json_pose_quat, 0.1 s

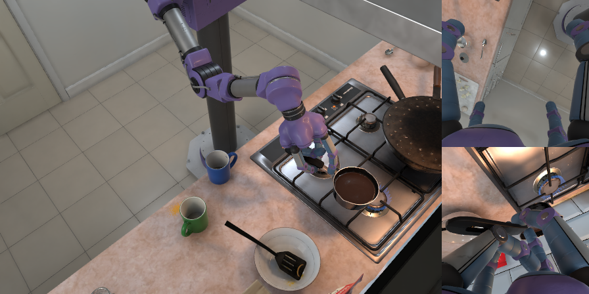R 820 -361 182, 49 4 -87, 84 23 48, 0, tips 0 33 116, 10 -6 173, 0 37 187, -9 -5 173. L 345 357 421, 28 -10 -95, -44 -90 -3, 195, tips 0 110 179, 110 0 179, 0 -110 179, -110 0 179. Camera 1105 -930 1061, -48 39 -79, 70 71 -8
{"right": {"position": [0.820, -0.361, 0.182], "rotation": [0.185, 0.594, 0.763, 0.173], "gripper": 0.000, "thumb": [0.000, 0.033, 0.116], "index": [0.010, -0.006, 0.173], "middle": [0.000, 0.037, 0.187], "ring": [-0.009, -0.005, 0.173]}, "left": {"position": [0.345, 0.357, 0.421], "rotation": [0.019, 0.962, -0.226, 0.152], "gripper": 0.195, "thumb": [0.000, 0.110, 0.179], "index": [0.110, 0.000, 0.179], "middle": [0.000, -0.110, 0.179], "ring": [-0.110, 0.000, 0.179]}}

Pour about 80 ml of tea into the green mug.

{"right": {"position": [0.800, -0.413, 0.195], "rotation": [0.178, 0.560, 0.789, 0.181], "thumb": [0.000, 0.031, 0.120], "index": [0.000, 0.000, 0.166], "middle": [0.000, 0.036, 0.186], "ring": [-0.002, 0.001, 0.168]}, "left": {"position": [0.344, 0.358, 0.420], "rotation": [0.018, 0.962, -0.225, 0.151]}}
